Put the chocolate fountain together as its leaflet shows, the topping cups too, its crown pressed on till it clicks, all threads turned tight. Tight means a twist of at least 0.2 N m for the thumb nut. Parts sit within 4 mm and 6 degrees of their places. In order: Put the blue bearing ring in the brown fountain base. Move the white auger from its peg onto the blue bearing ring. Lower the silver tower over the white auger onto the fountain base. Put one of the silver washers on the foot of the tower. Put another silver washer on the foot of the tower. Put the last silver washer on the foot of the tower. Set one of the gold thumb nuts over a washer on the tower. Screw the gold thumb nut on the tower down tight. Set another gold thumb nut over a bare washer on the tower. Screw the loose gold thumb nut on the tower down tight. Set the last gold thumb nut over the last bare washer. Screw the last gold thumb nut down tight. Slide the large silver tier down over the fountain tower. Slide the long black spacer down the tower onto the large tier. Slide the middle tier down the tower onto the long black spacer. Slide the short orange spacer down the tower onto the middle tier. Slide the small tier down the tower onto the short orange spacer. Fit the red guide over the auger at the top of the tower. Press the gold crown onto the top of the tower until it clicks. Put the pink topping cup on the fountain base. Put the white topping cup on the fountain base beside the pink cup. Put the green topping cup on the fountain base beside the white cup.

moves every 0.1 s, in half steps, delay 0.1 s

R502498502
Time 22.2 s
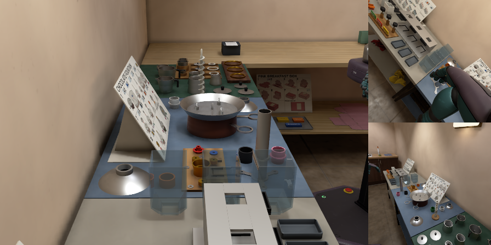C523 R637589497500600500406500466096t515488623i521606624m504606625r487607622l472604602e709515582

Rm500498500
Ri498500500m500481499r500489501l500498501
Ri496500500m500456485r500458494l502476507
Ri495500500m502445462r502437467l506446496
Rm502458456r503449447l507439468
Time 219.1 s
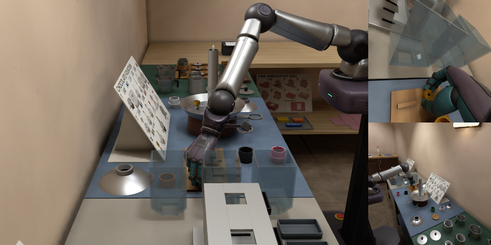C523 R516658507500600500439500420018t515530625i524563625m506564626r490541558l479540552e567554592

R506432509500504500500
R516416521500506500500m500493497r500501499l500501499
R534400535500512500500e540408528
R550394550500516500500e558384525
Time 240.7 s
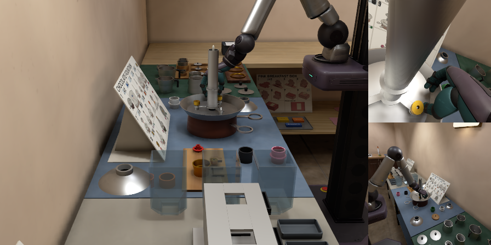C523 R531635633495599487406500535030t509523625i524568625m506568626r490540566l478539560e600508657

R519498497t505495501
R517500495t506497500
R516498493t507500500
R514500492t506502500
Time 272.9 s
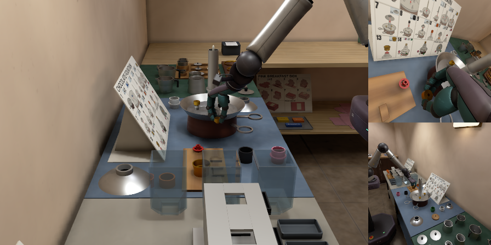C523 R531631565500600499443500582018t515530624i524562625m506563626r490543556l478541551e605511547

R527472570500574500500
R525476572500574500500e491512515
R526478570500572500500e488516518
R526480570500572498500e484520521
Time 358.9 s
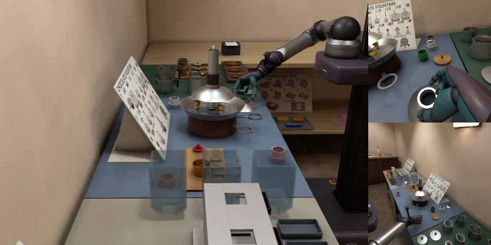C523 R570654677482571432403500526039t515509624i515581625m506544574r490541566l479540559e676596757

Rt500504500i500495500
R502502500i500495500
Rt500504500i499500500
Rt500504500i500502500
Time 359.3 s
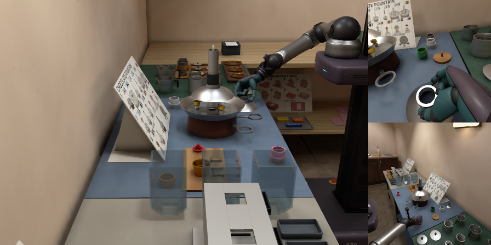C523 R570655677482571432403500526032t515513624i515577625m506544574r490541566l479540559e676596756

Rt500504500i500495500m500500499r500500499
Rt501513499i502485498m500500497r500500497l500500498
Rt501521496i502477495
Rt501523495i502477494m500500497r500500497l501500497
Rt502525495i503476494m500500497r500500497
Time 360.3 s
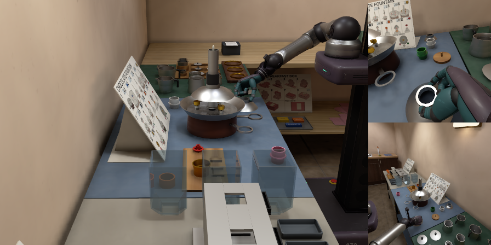C523 R570655677482571432403500526029t515516625i516575625m507544567r490540560l479540554e676596756

R491424492
R478400486m500500497l500501498e470430511
R466382477m500501498r499501498e455422510
R457372470
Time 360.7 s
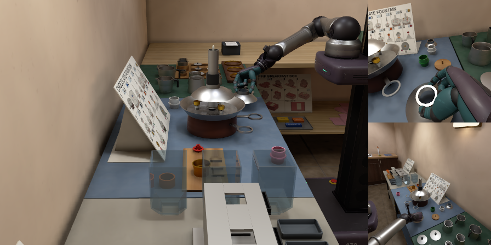C523 R567641676481571432404500527029t515516625i516575625m507544564r490542557l479541552e672586758

R452366462
R451364456e428402493
R452364452e431404487
R455366449e436408482
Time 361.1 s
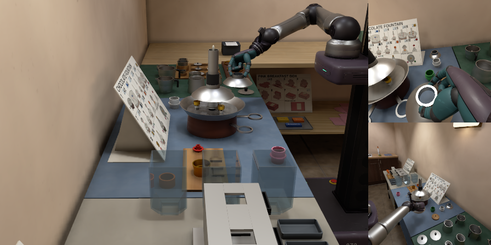C523 R559620670482571432404500526029t515516625i516575625m507545563r490542556l478541551e661571757

R455366447e437408476
R458366441e438412470
R459368437
R460370431
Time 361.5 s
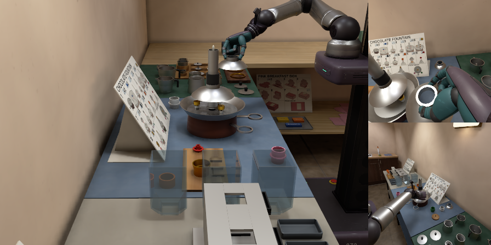C523 R553601663482571432404500526029t515516625i516575625m507545563r490542556l478541551e653560754

R461374427
R460378421
R461382413
R459390405
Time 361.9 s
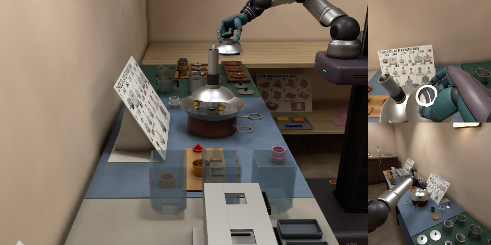C523 R545580649482571432404500526029t515516625i516575625m506545563r490542556l478541551e641544745

R458400397e417446432
R454416388e411452422
R450436379498500502500
R450462379
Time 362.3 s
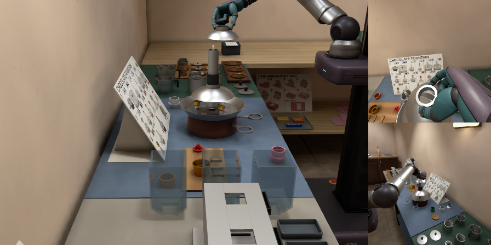C523 R538566632482571432403500526029t515516625i516575625m506545563r490542556l478541551e627536733

R452492389
R461516413
R476538445
R489550471
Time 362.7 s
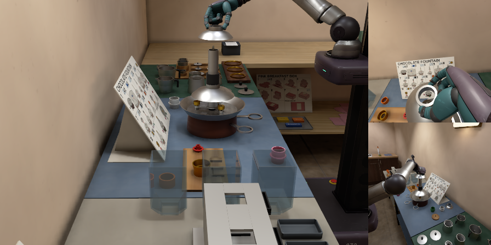C523 R531566618482571432403500526029t515516625i516575625m506545563r490542556l478541551e617533723

R498560491
R500560498
R502558500
R502546500
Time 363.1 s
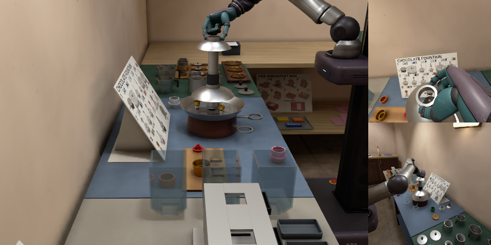C523 R530576615481570431404500526029t515516625i516575625m506545563r490542556l478541551e613536721

hold
R504512501
Rt503525494r500501500l500501499
hold
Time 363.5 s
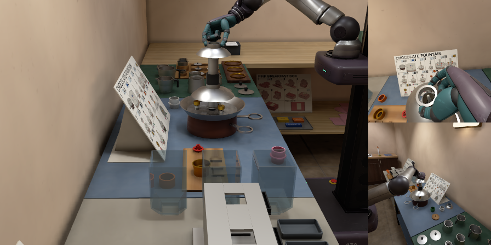C523 R530580615481570431404500526029t515516624i516575625m507545563r490542556l478541551e612537721

hold
Rt503524495i502476494
hold
R502498502
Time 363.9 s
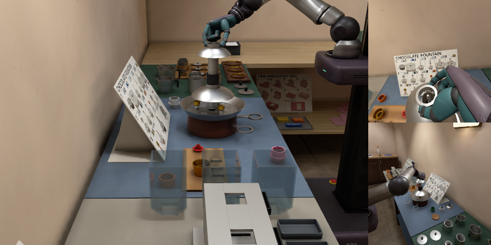C523 R530580615481570431404500526029t516516624i515575625m506545563r490543556l478542551e612537721

hold
hold
R500498502504500503500
R500500500
R500502500505500505500
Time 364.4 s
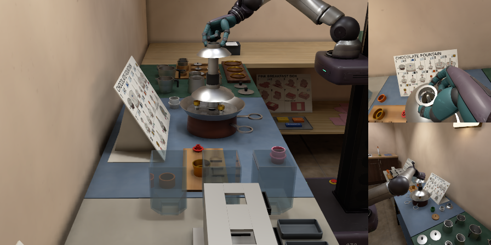C523 R530580616481571432404499526029t517516624i514575625m507545563r490543556l478542551e612536721

R502504500t500524495
R502508500
R502512500
R502524500
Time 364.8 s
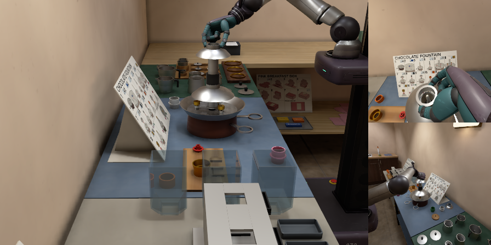C523 R530581615480572433404497526029t516516624i514575625m506545563r490543556l478542551e612536720

R504538501e487524504
R502558500e480536506
R502572500e477544506
R502576500e477546506
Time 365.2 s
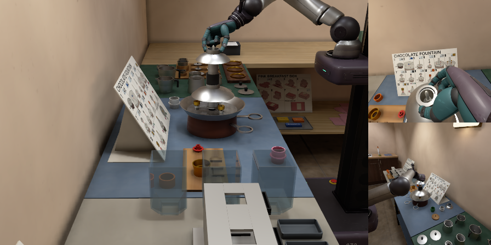C523 R530588615480572433404497526029t516516624i514575625m506545563r490543556l478542551e610541721

R504572501e478546506
R504560501
R504548501
R502534500
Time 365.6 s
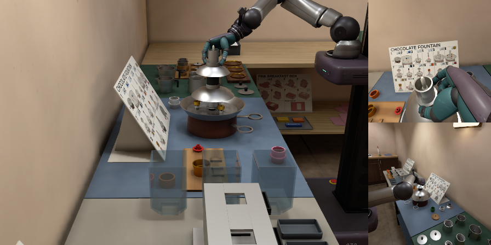C523 R530598615480572433404497526029t515516624i514575625m506545563r490543556l478542551e607546722

R502524500
R502514500
hold
hold
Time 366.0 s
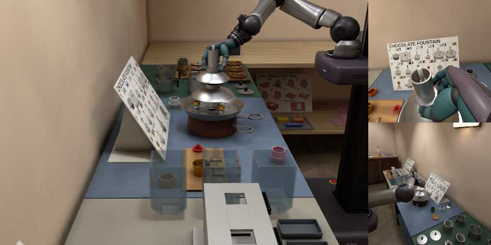C523 R530603615480572433404497526029t515516624i514575625m507545563r490543556l478542551e606549722

hold
R502500502t500512498i502488498
Rt499500500i500499500
Rt500498500i500502500
Rt500496500i500504500
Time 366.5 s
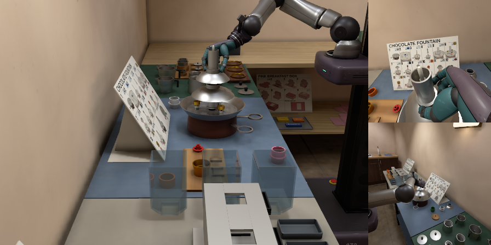C523 R530603615480572433404497526031t516514624i514576625m506545563r490543556l478542551e606550722

Rt500493500i500508500m500499503r500499502l500499501
Ri500508500m500499506r500499504l501497503
Rt499497500i500505500l500499504
Rm500500506r500499506l500499503
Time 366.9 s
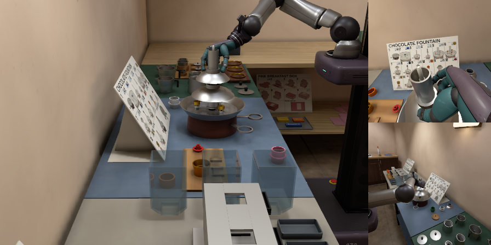C523 R530603616480572433404497526040t516509624i514583625m507544566r490542558l478541552e606550722

R505494507t500501500i501499500m500500505l501499506
R508490522t500501500m500500504r500499505
R515482541m500500503r500499503
R519472561r500500502e549476540
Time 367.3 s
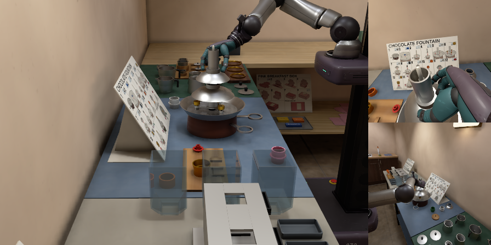C523 R530603617480572433404497526040t515509624i515584625m506544573r490540565l479539559e608548724

R520462567r500500501e559468542
R516452564e560462536
R505436548e552450516
R489416526502502498500e538440495
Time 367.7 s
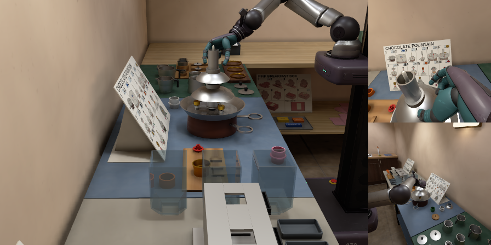C523 R532598626480572433404497526040t515509624i515584625m506544574r490540566l479539559e615544729

R471398501e516438470
R458386472505506497500e493442450
R451386446505508497500
R447396423507510497500
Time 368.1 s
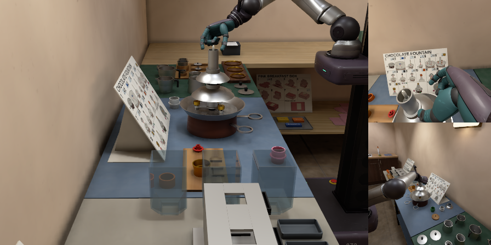C523 R528581627479573435404498528040t515509624i515584625m506544574r490540566l479539559e618533724

R448418407509510498500
R451446393509512498500
R456482386509514496500
R463516381509516496500
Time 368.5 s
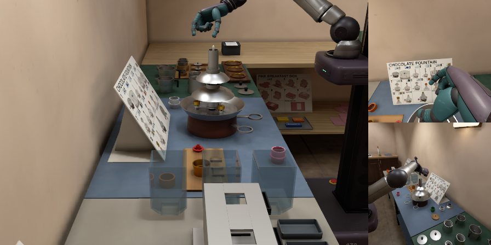C523 R520570615477576439405498533040t515509624i515584625m506544574r490540566l479539559e611529711

R469550382509516498500
R476574388509514498500
R481592397507514497500e440546389
R483602405504512499500
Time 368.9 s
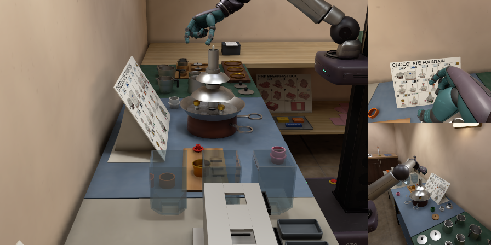C523 R514577594475580445409499541040t515509624i515584625m506544574r490540566l479539559e598532687

R485612416504510499500
R488618422502510498500
R491624431502508498500
R492628435502508498500
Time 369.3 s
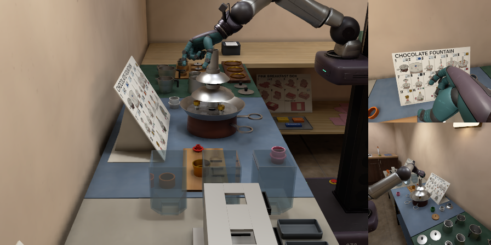C523 R511593582473581448411499545040t515509624i515584625m506544574r490540566l479539559e593539676

R492628444
R493628452502506500500
R494616464500504500500e479576447
R496596477
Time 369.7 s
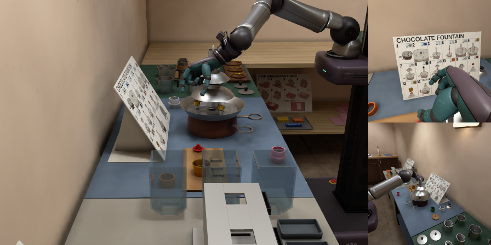C523 R509616571472582450413500549040t515509624i515584625m506544574r490540566l479539559e587553661

R500566488
R501536496
R502514498500500500500
hold
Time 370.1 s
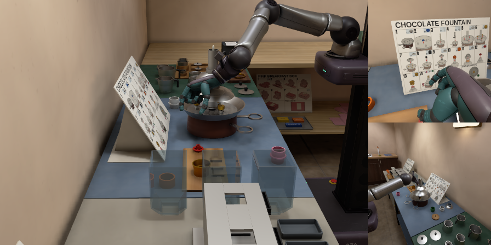C523 R509626569471582450413500550040t515509624i515584625m506544574r490540566l479539559e586558659

hold
hold
B500501500
B502507500
B506518500
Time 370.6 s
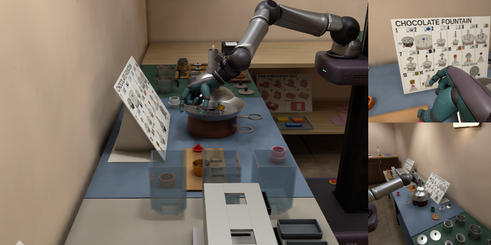C523 R509627569472582450413500550040t515509624i515584625m506544574r490540566l479539559e586559658

B511532500
B516544500
B519553500
B521558501
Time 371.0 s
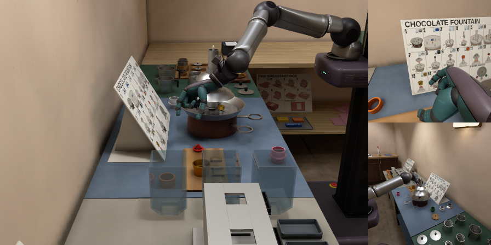C523 R505627558472582450413500550040t515509624i515584625m506544574r490540566l479539559e582559647

B521561501
B521561500
B520558500
B518551500
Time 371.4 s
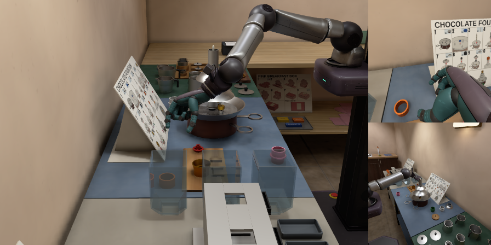C523 R497627532472582450413500549040t515509624i515584625m506544574r490540566l479539559e574559622

B514542500
B510530500
B506517500
R503496505
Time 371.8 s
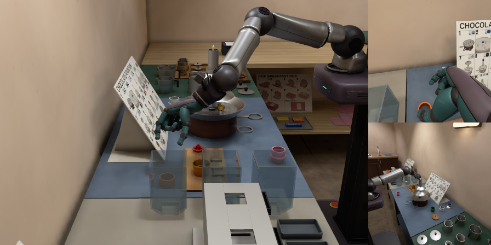C523 R491627512472582450413500549040t515509624i515584625m506544574r490540566l479539559e568558602

hold
hold
hold
hold
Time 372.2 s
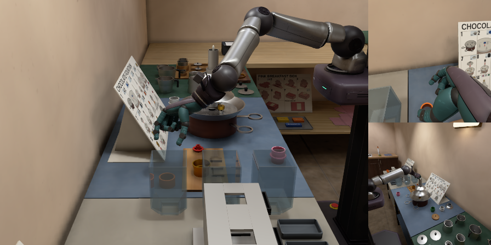C523 R491627513472582450413500550040t515509624i515584625m506544574r490540566l479539559e568559602

hold
hold
R502514502t500495500i500505500
R500532502i500506500
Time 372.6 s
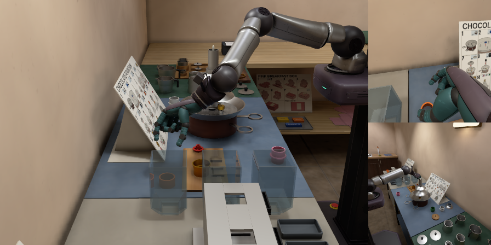C523 R491627512472582450413500549041t515508624i515585625m506544574r490540566l479539559e568559602

R497562504t500495500
R497582504
R497590504500502500500
R499584504
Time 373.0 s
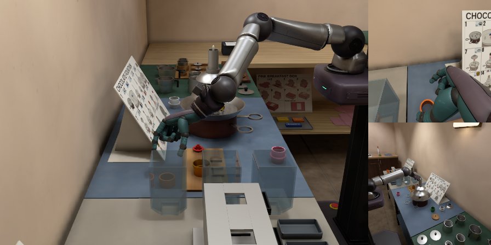C523 R490637512472582450413500549049t515503624i515590625m506544574r490540566l479539559e567563601

R499570504
R502556502
R502534502
R502518502
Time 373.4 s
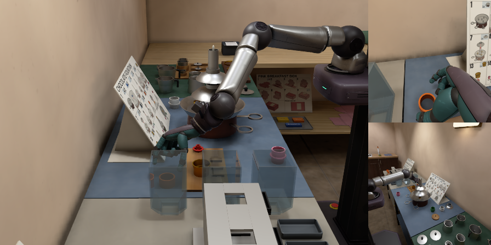C523 R490648513471582451414500550049t515503624i515590625m506544574r490540566l479539559e566570598

hold
R502500502
hold
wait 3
R504496503
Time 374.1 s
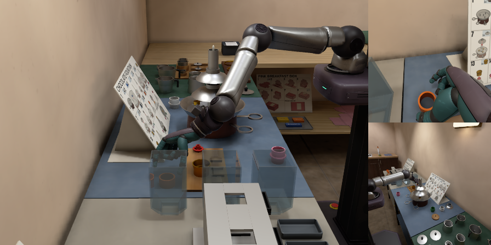C523 R490650513471582451414500550049t515503624i515590625m506544574r490540566l479539559e566571598

hold
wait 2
R502508502t500505500i500495500
R502520502
R502534502i500495500
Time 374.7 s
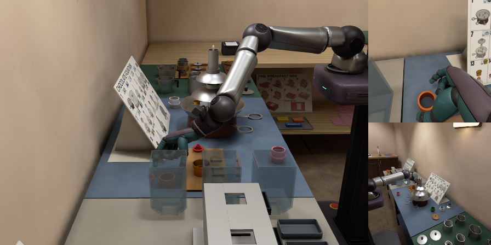C523 R490650513471582451414500550045t515505624i515587625m506544574r490540566l479539559e566571598

R502540502t500504500i500495500
R502538502t500504500i500495500
R502530500t500504500i500495500
R502518500t500504500i500495500
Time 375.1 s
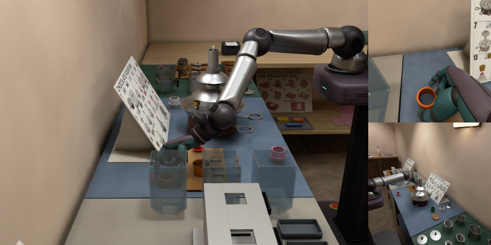C523 R490657513471582451414500550037t515511624i515580625m506544574r490540566l479539559e566576596

Rt500503500i500495500
Rt500504500i500495500
Rt500504500i500495500
R502498502t500504500i500495500
hold
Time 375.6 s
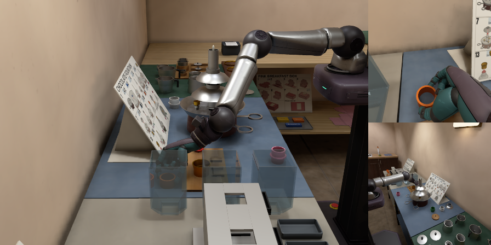C523 R490658513471582451414500550030t515514625i515575626m506544574r490540566l479539559e566577596

Rt501512499i501489498m500500497r500500497l500501498
Rt502520497i502482496l500500497
Rt501520496i502481495m500500497r500500497l501500497
Rt501522496i502479495m500500497r500500497l501501498
Rm500500497r500500497l501501498
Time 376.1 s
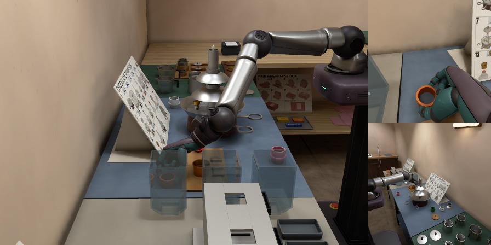C523 R490659513471582451414500550028t515516624i515573625m507544571r490540563l479539556e566577596

Rm500500497r500500497l500500498
R502488502m500500497r500500497l500500498
R502472500e499494508
R505450507m500500497r500501497l500501498
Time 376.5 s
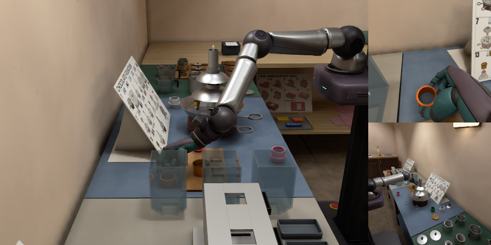C523 R490657513471582451414500550028t515516625i515573625m507544567r490540559l479540554e566576596

R507428516
R514408535500502502500m500500497l500501498
R520394555
R529388573500504500500m500501498r499501499l500501499
